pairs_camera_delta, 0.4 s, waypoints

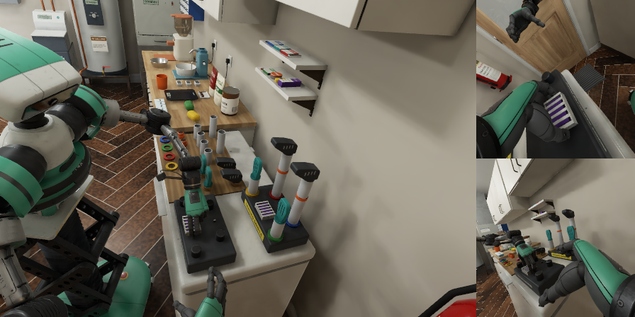R -109 330 676, -39 -18 90, 76 -61 21, 96, tips 15 -12 123, 21 106 124, 4 106 125, -13 107 122, -28 104 102. L -169 237 958, -10 79 60, -32 -60 73, 72, tips 15 -1 124, 23 -89 125, 6 -88 125, -10 -43 56, -23 -42 51. Base. Camera 857, 12 -79 -60

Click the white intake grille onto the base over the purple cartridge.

R: position x=+0 y=+0 z=+0 thumb thumb_x=+0 thumb_y=+0 thumb_z=+0 | L: position x=+1 y=-7 z=-5 rotation rx=+0.1 ry=+0.0 rz=+0.1 grip=+12 thumb thumb_x=+0 thumb_y=+6 thumb_z=+0 index index_x=+0 index_y=-7 index_z=+0 middle middle_x=+0 middle_y=-7 middle_z=+0 ring ring_x=+0 ring_y=+1 ring_z=+2 little little_x=+1 little_y=+1 little_z=+3 | base forward=+0 left=+0 turn_left=+0.0
